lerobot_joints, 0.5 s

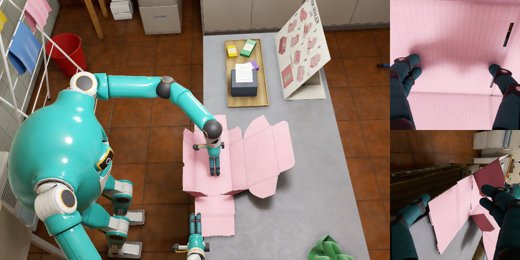R joints 46 58 -15 84 113 -83 -76, 500 -235 35, -3 82 -57, -2 57 82, 79, tips 0 -49 145, 12 48 146, -12 48 147. L joints 91 32 -56 73 72 -96 -33, 571 59 18, 0 -1 -100, -2 100 -1, 110, tips 0 64 146, 12 -63 147, -12 -63 147. Torso joints 424. Base. Camera 599 -673 1386, -7 54 -84, 100 2 -7
{"right_j1.pos": 46.2, "right_j2.pos": 58.2, "right_j3.pos": -14.9, "right_j4.pos": 83.6, "right_j5.pos": 113.4, "right_j6.pos": -83.5, "right_j7.pos": -76.3, "right_grip.pos": 63, "right_thumb_x.pos": 0.0, "right_thumb_y.pos": -48.6, "right_thumb_z.pos": 145.4, "right_index_x.pos": 11.5, "right_index_y.pos": 47.9, "right_index_z.pos": 146.3, "right_middle_x.pos": -11.5, "right_middle_y.pos": 48.1, "right_middle_z.pos": 146.9, "left_j1.pos": 90.5, "left_j2.pos": 32.3, "left_j3.pos": -56.1, "left_j4.pos": 73.1, "left_j5.pos": 71.9, "left_j6.pos": -96.3, "left_j7.pos": -33.1, "left_grip.pos": 87, "left_thumb_x.pos": 0.0, "left_thumb_y.pos": 63.9, "left_thumb_z.pos": 145.7, "left_index_x.pos": 11.5, "left_index_y.pos": -62.9, "left_index_z.pos": 146.8, "left_middle_x.pos": -11.5, "left_middle_y.pos": -62.7, "left_middle_z.pos": 146.9, "t1.pos": 424.3, "forward.pos": 0.0, "left.pos": 0.0, "turn_left.pos": 0.0}

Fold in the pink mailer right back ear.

{"right_j1.pos": 54.5, "right_j2.pos": 61.5, "right_j3.pos": -18.6, "right_j4.pos": 95.5, "right_j5.pos": 107.4, "right_j6.pos": -82.8, "right_j7.pos": -58.9, "right_grip.pos": 64, "right_thumb_x.pos": 0.0, "right_thumb_y.pos": -49.7, "right_thumb_z.pos": 145.4, "right_index_x.pos": 11.5, "right_index_y.pos": 48.2, "right_index_z.pos": 146.3, "right_middle_x.pos": -11.5, "right_middle_y.pos": 48.4, "right_middle_z.pos": 146.9, "left_j1.pos": 90.4, "left_j2.pos": 31.7, "left_j3.pos": -56.9, "left_j4.pos": 72.3, "left_j5.pos": 71.4, "left_j6.pos": -96.4, "left_j7.pos": -33.5, "left_grip.pos": 88, "left_thumb_x.pos": 0.0, "left_thumb_y.pos": 64.8, "left_thumb_z.pos": 146.0, "left_index_x.pos": 11.5, "left_index_y.pos": -63.5, "left_index_z.pos": 146.8, "left_middle_x.pos": -11.5, "left_middle_y.pos": -63.7, "left_middle_z.pos": 147.2, "t1.pos": 423.9, "forward.pos": -0.1, "left.pos": 0.0, "turn_left.pos": 0.0}
